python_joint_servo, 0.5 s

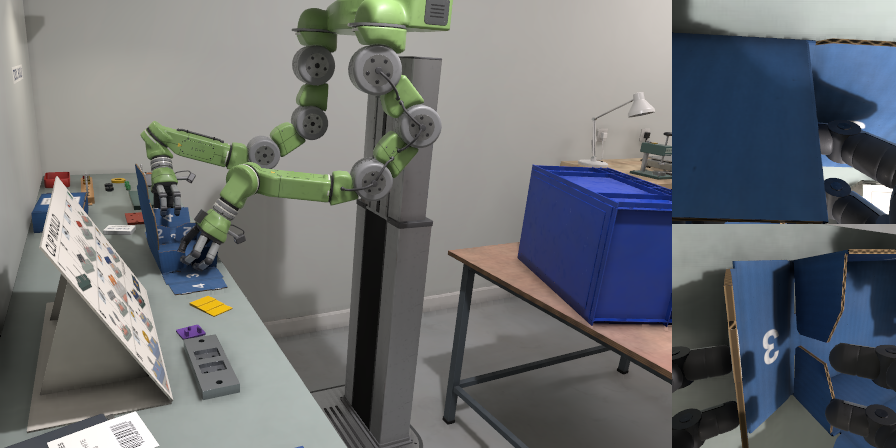R joints 9 2 41 61 87 -139 -39, 520 -132 57, -3 54 -84, -6 84 54, 49, tips 19 -33 131, 18 32 130, -18 32 131, -18 -33 131. L joints -18 -43 68 70 5 -71 -44, 512 118 16, 59 5 -80, -8 100 0, 0, tips 19 7 129, 18 -5 129, -18 -7 129, -18 8 129. Torso joints 825. Base. Camera 682 1350 505, -40 -87 -29, -92 40 5
right.servo_j([0.155, 0.034, 0.723, 1.071, 1.527, -2.434, -0.679])
right.gripper.move(0.049)
right.move_thumb(0.019, -0.033, 0.131)
right.move_index(0.018, 0.032, 0.130)
right.move_middle(-0.018, 0.032, 0.131)
right.move_ring(-0.018, -0.033, 0.131)
left.servo_j([-0.310, -0.747, 1.180, 1.215, 0.085, -1.248, -0.774])
left.gripper.move(0.000)
left.move_thumb(0.019, 0.007, 0.129)
left.move_index(0.018, -0.005, 0.129)
left.move_middle(-0.018, -0.007, 0.129)
left.move_ring(-0.018, 0.008, 0.129)
torso.move(0.825)
base.move(0.000, 0.000, 0.000)

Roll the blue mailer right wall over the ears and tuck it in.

right.servo_j([0.189, 0.029, 0.773, 0.959, 1.867, -2.410, -0.656])
right.gripper.move(0.048)
right.move_thumb(0.018, -0.032, 0.131)
right.move_index(0.018, 0.032, 0.131)
right.move_middle(-0.018, 0.033, 0.131)
right.move_ring(-0.018, -0.032, 0.131)
left.servo_j([-0.311, -0.736, 1.173, 1.200, 0.088, -1.249, -0.778])
left.move_thumb(0.019, -0.007, 0.120)
left.move_index(0.018, 0.016, 0.113)
left.move_middle(-0.018, 0.018, 0.110)
left.move_ring(-0.018, -0.017, 0.111)
base.move(0.000, 0.000, 0.001)
